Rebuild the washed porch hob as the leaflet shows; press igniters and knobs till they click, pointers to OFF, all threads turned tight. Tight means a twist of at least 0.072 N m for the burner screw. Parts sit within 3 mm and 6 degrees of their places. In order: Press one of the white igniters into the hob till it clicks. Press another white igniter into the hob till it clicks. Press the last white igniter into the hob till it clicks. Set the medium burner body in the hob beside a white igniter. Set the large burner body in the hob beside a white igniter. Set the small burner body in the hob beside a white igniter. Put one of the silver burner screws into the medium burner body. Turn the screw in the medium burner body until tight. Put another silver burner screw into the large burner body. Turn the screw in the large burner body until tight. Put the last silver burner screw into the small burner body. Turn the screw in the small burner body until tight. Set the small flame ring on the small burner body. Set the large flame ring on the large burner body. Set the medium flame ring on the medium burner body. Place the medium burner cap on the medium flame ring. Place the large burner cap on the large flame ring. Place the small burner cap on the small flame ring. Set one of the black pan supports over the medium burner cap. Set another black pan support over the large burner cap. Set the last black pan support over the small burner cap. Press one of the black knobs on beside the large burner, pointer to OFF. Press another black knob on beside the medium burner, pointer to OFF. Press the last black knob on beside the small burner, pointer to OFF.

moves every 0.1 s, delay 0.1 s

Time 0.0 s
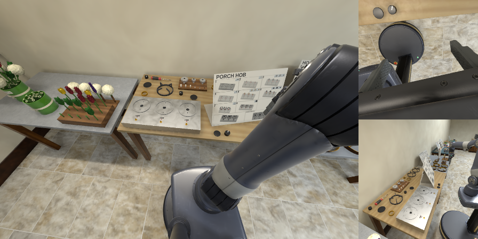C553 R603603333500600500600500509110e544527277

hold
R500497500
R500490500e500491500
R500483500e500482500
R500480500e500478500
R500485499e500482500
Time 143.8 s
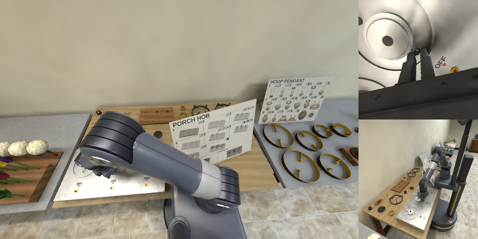C553 R404677288500600500580500440012e461558278

R504500499500445500500
R504500499500441500500
R504499500500440500500
R504499501500440500500
R504499502499440500500
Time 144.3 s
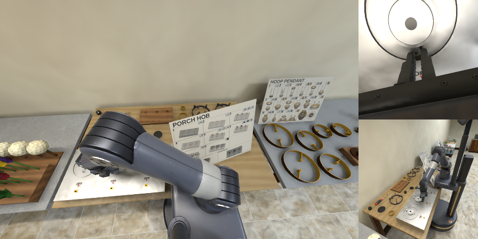C553 R405677288500600500591500542012e462557277

R504500502499449500496
R502500500500489500500
R499499498500534500500
R499499499500556500500
R498499499501559500500
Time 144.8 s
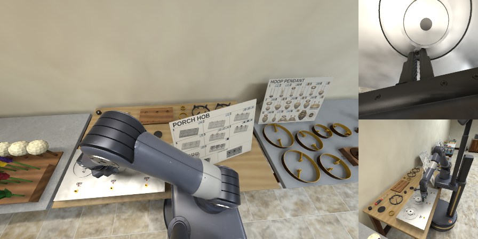C553 R405678288500600500592500538008e462557278

R498499500501559500500
R498499501500561500500
R498499502500560500500
R499499502501551500504
R501499501501509500500
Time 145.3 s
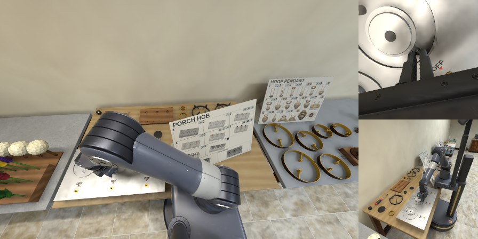C553 R404678289500600500578500437012e461558278

R502499499500465500500
R503499498499445500500
R504499499499446500500
R503499500500465501500
R502500500500488501500
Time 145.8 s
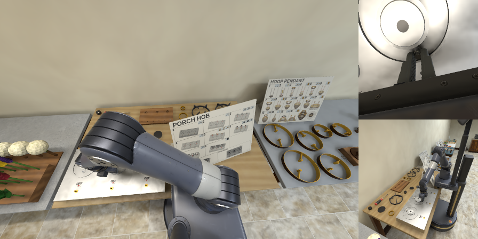C553 R405677288500600500600500506012e462557277

R501500500
hold
R501499500500496500500
R503499500500475500500
R504499501500453500500
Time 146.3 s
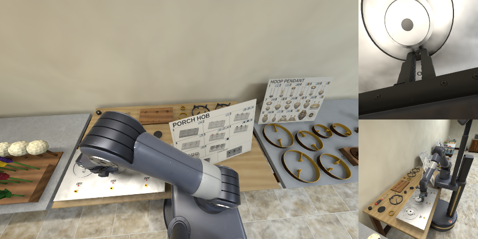C553 R405678288500600500597500524012e462557277

R504499502500444500500
R503499502500449500496
R501500500500489500500
R499500498500534500500
R498499498500556500500
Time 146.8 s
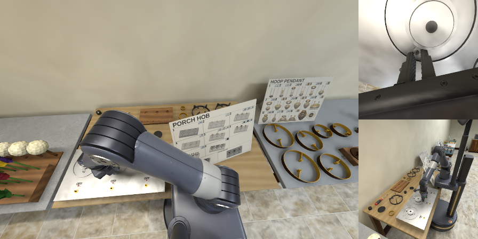C553 R406678288500600500582500557012e462557278

R498499499500559500500
R498499500500559500500
R498499501501558500500
R498499502501559500500
R499499502500551500504
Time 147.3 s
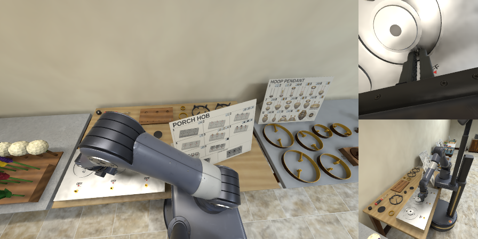C553 R404678288500600500588500452008e461558277

R501499501500510500500
R503499499500466500500
R503499498500445501500
R504500499500441501500
R504500500500440500500
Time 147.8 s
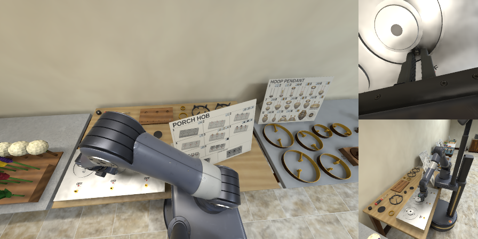C553 R405678288500600500600500499012e462558277

R504499501500441500500
R504499501499441500500
R504499502499449500496
R501500501500491500500
R499499499501534500500
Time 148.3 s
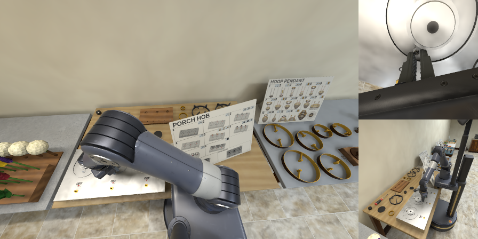C553 R406678289500600500570501572008e462557278

R498499499501555500497
R498499499500558500500
R498499500500560500500
R498499501500560500500
R498499502501559500500
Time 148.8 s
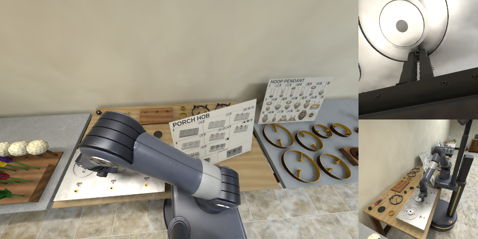C553 R404678288500600500596500472008e462558277

R499499502501550500504
R501499501500510500500
R503499499500466500500
R504500499500445500500
R504500499500440500500
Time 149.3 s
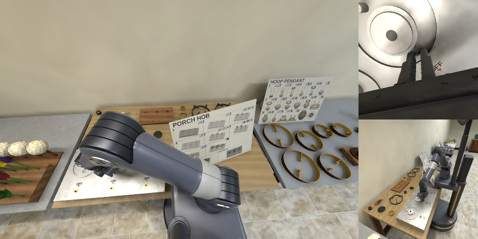C553 R404678288500600500597500478012e462558277

R504499500499441500500
R504499500499440500500
R504499502500440500500
R504499502500448500496
R502500500500490500500
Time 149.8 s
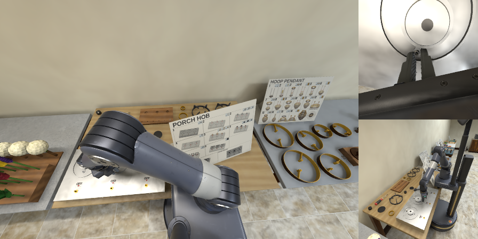C553 R406677289500600500566500575010e462557278

R499500499500535500500
R498500499500556500500
R498500499500560500500
R498500500501560500500
R498500501501560500500
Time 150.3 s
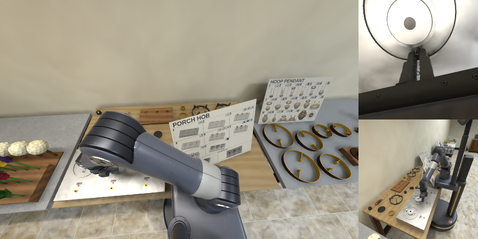C553 R405677288500600500600500495008e462558277

R498500502500560500500
R499500502500551500504
R501500501500510500500
R502499499500465501500
R503499499500444501500
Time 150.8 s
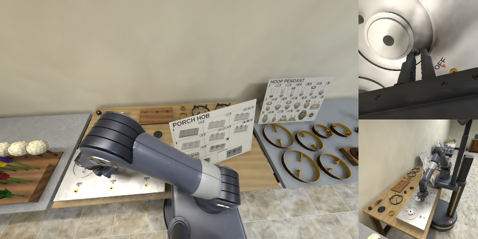C553 R404678288500600500590500456012e461558278

R504499499500441500500
R504499500500441500500
R504499500500441500500
R504499501499441500500
R504500502499449500496
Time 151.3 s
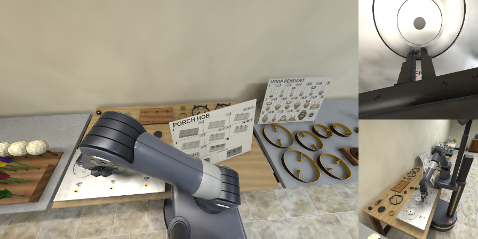C553 R406677288500600500579500562012e462557278

R502500501500490500500
R500499499501534500500
R499499499501555500500
R498499499500559500500
R498499500500560500500
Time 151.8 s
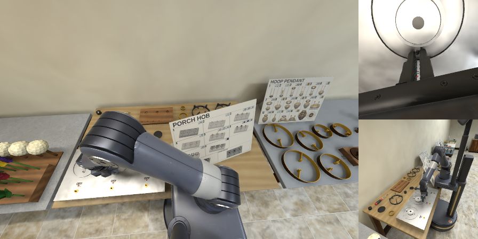C553 R405678288500600500599500517008e462557277

R498499501500559500500
R498499501500559500500
R499499502501551500504
R501499501501510500500
R503499499500466500500
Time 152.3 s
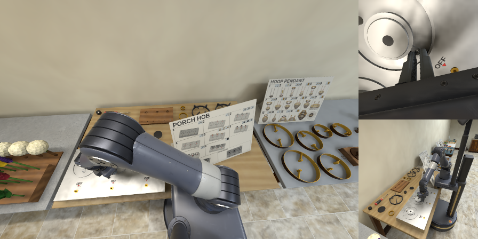C553 R404678289500600500580500440012e461558278

R503499498499444500500
R504500499499441500500
R504500500500441500500
R504499501500441501500
R505499500499441500500
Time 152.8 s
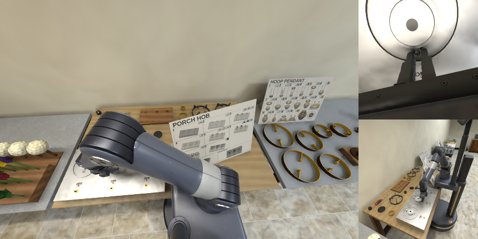C553 R405678289499600501591500542013e462557277

R507499499499448499496
R502499500500490500500
R499500499500535500500
R498500499500556500497
R498500499500559500500
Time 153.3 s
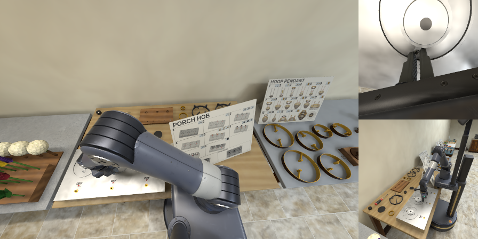C553 R405678288500600500593500538008e462557278

R498500500500559500500
R498499501500559500500
R498499502501558499500
R499499502501552499504
R501499501500511500500
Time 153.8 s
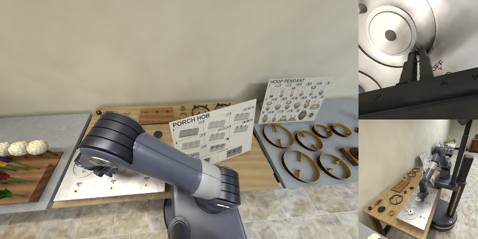C553 R404678288501600500578500437009e461558278

R503499500500466501500
R503499499500445501500
R504500498500444500500
R503500499500466500500
R501499500500487500500
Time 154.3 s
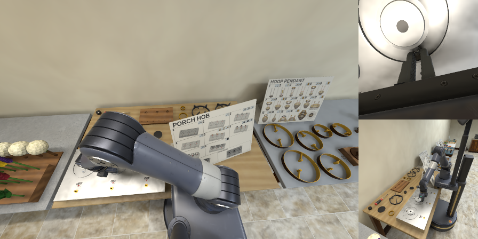C553 R405678288500600500600500506012e462557277

hold
hold
R503500500500476500500
R504500501499451500500
R504499502499442500500
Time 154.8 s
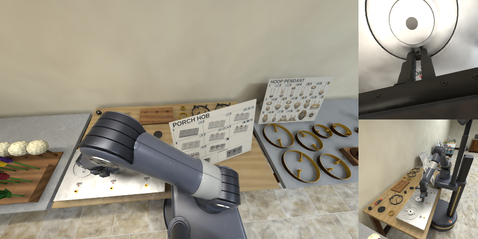C553 R405678288500600500590500543012e462557278

R504499502500449500496
R502499500500490500500
R499499499500534500500
R498499499500555500500
R498499499501560500500
